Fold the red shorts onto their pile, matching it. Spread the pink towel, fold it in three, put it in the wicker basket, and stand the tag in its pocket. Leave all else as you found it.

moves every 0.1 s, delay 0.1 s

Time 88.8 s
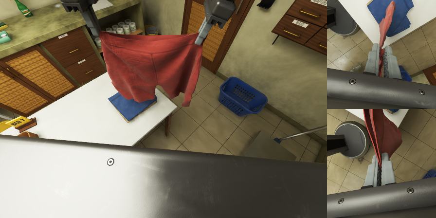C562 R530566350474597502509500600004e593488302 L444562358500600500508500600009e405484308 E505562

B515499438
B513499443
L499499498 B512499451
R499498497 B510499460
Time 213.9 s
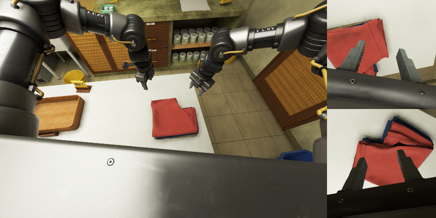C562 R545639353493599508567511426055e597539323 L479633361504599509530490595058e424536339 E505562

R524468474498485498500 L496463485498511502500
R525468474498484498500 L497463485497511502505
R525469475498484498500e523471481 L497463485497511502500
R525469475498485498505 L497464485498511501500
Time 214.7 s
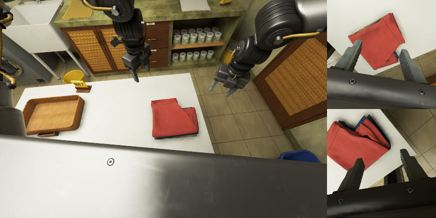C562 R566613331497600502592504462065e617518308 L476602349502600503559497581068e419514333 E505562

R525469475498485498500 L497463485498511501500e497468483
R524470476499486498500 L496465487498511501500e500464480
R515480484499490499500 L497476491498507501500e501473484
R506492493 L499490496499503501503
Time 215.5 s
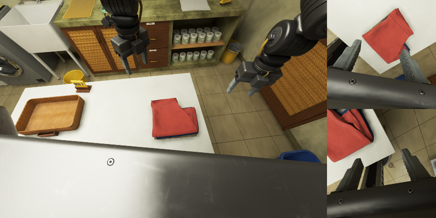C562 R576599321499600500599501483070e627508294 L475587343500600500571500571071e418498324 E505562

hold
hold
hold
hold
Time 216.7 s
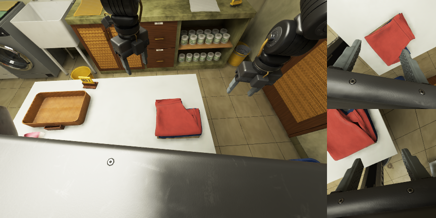C562 R575600321499600500598501483070e627508292 L475587343499600500571501571071e420498326 E505562

R498499500 B494500562
L499500499 B494500568
B493500574
L499500499 B493499578
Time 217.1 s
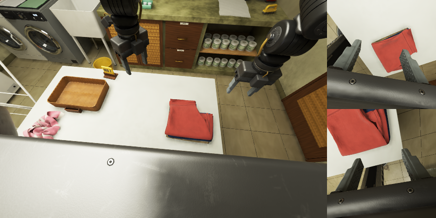C562 R575599321499600500598500483070e628508291 L474587343500600500571500571071e421498327 E505562

R499500500 B493499579
B493499578
B493499576
B493499574
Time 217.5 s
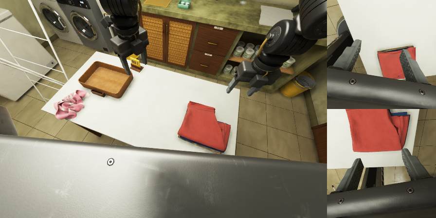C562 R576600321500600499598500483070e629508291 L474587343500600500571500571071e421498327 E505562

L501499499 B494500568
B494500561
B495500554
L501500500 B496500545
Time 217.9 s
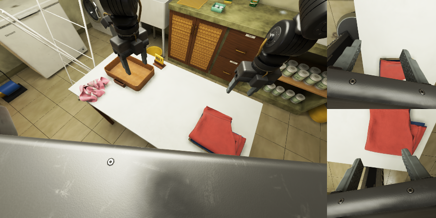C562 R575599321500600500598500483070e627508295 L474587343500600500571500571071e418498324 E505562

R501500499 B497500534
L502500500 B498500522
R502500499 B499500510
R503500499 L503500500 B500500506
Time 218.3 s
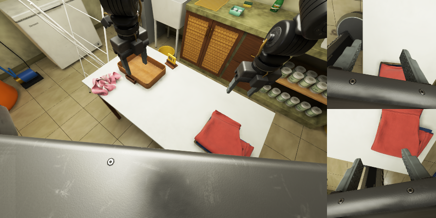C562 R576599321500600500598500483070e627508294 L475587343500600500571500571071e419498325 E505562

B500500510
B500500520
R498499501 L498500500 B500500531
R496499501 L496500500 B500500541
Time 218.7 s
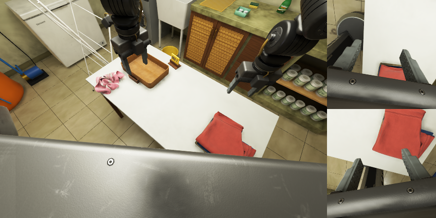C562 R576600321499600500598501483070e627508293 L475587343499600500571501571071e419499326 E505562

B500500549
B500500557
B500500563
R500500500 L500499499 B500500569
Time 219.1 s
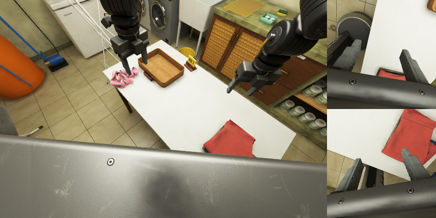C562 R576599321500600500598500483070e628508291 L475587343500600500571500571071e421499326 E505562

B500500574
B500500577
B500500579
L499500499 B500500582
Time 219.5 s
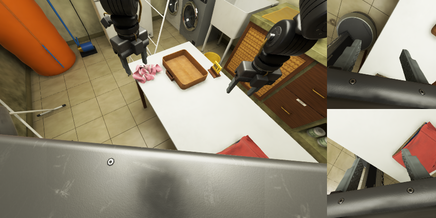C562 R575600321499600500598500483070e628508290 L474587343500600500571500571071e421498327 E505562

L499500499 B500500581
B500500579
B500500577
R500500499 B500500574
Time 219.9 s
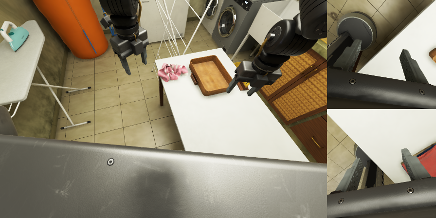C562 R576600321500600500598500483070e628508291 L474587343500600500571500571071e421499327 E505562

B500500569
B500500563
B500500555
B500500547
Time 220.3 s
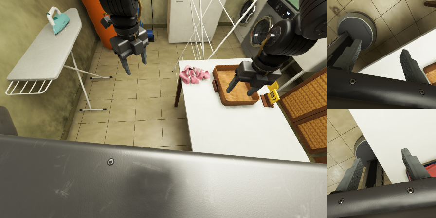C562 R575600321500600500598500483070e627508294 L474587343500600500571500571071e418499324 E505562

L502499499 B500500538
R502500499 B500500530
L502500500 B500500520
L502500500 B500500510
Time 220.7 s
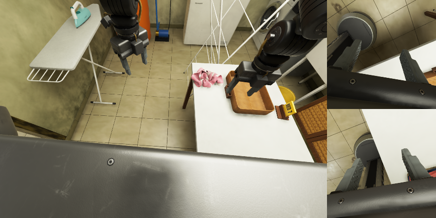C562 R576600321500600500598500483070e627508294 L475587343500600500571500571071e419498325 E505562

R501500499 L502500500 B503500502
B511500500
B523500500
B534500500
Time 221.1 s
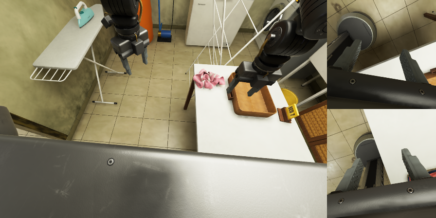C562 R576599322500600500598500483070e626508295 L475586343500600500571500571071e418499325 E505562

B543500500
R500502506 B552500501
B558500501
B562500501
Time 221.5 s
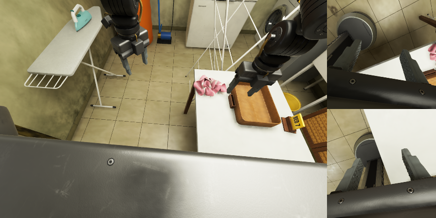C562 R576600321500600500598500483070e626508291 L475587343500600500571500571071e418499321 E505562

B564500501
B563500501
B562500500
B557500500
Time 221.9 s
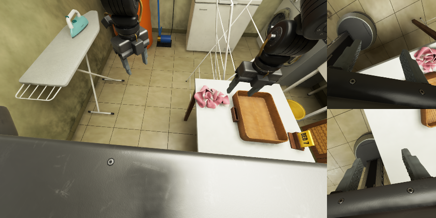C562 R576600321500600500598500483070e626508291 L475587343500600500571500571071e418499321 E505562

B550500501
B543500501
B533500501
B521500500
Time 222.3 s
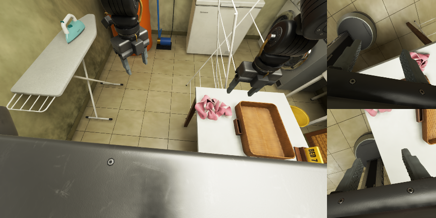C562 R576600321499600499598500483070e626508291 L475587343500600499571501571071e418498322 E505562

B511500500
B503500496
B499500488
B499500476
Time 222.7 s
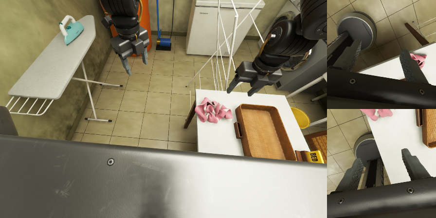C562 R576600321500600499598500483070e627508295 L475587343500600500571501571071e418498324 E505562

R502500499 L502500500 B500500464
B500500454
R503501501 B500500445
B500500438
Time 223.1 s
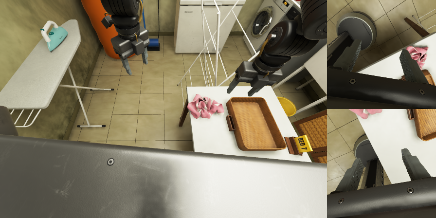C562 R576600321500600500598500483070e625508296 L475587343500600500571500571071e417499323 E505562

L501499498 B500500431
B500500427
B500500423
R501500500 B500500422
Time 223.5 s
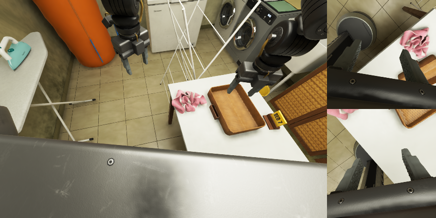C562 R576599321500600500598500483070e625508298 L475587343500600500571500571071e416499323 E505562

B500500421
R500500499 B500500422
B500500426
B500500430
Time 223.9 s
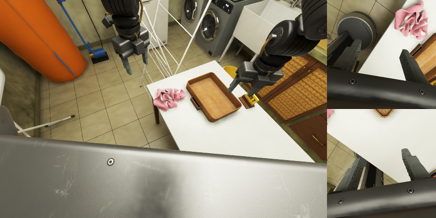C562 R576600321499600500598500483070e625508297 L475587343500600500571501571071e416499322 E505562

B500500437
B500500444
B500500453
R498500501 B500500463
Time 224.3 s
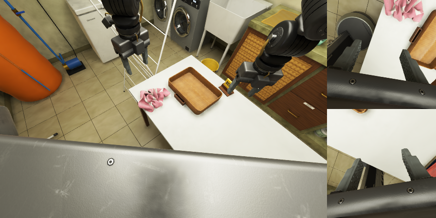C562 R576600321499600500598501483070e625508296 L475587343499600500571501571071e417499323 E505562

B500500476
L498500499 B500500487
R498499501 L497500500
L497500500
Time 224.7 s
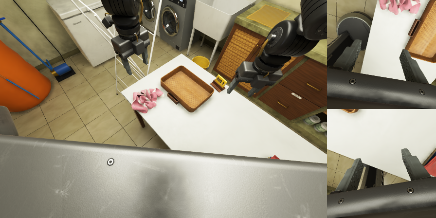C562 R576600321499600500598501483070e626508294 L475587343499600500571501571071e418499325 E505562

hold
hold
hold
hold
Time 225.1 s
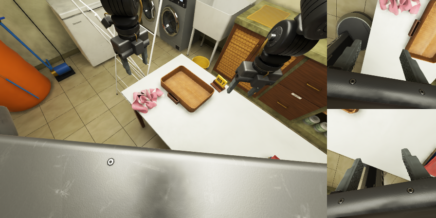C562 R576599321500600500598500483070e627508294 L475587343500600500571500571071e419499325 E505562

E506498
E522491
E538484
E542483
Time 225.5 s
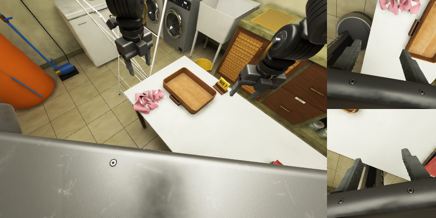C561 R580600317500600500598500478070e629509288 L480587344500600500574500567071e423499328 E508561

E530488
hold
hold
hold
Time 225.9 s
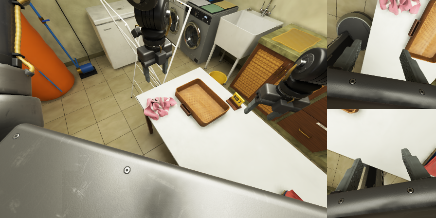C558 R589601306499600500594500466070e635509271 L493588345500600500582500558071e435500336 E515558

hold
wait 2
B500500498
B500500492
B500500481
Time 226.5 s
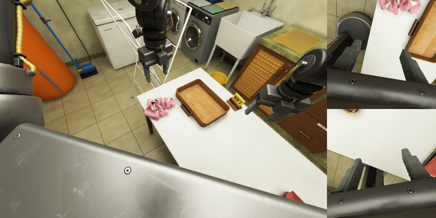C558 R590601306500600500594500466070e635509270 L494588345500600500582500557071e435500336 E515558

B500500469
R502500499 B500500457
L503499499 B500500448
R502500498 B500500439
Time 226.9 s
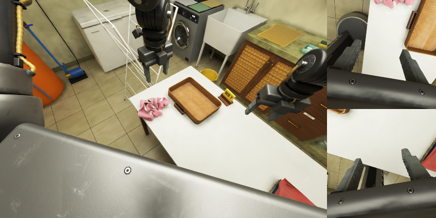C558 R590600305500600500594500466070e634509273 L494588344500600500582500557071e433500335 E515558

L502500499 B500500433
B500500427
R500500499 B500500423
B500500422
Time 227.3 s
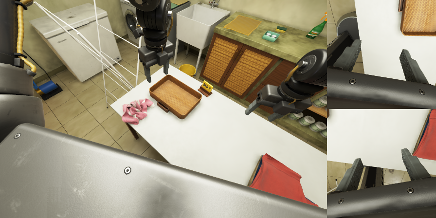C558 R590601305499600500594500466070e634509274 L494588344500600500582500557071e432500334 E515558

B500500423
B500500424
B500500428
B500500434
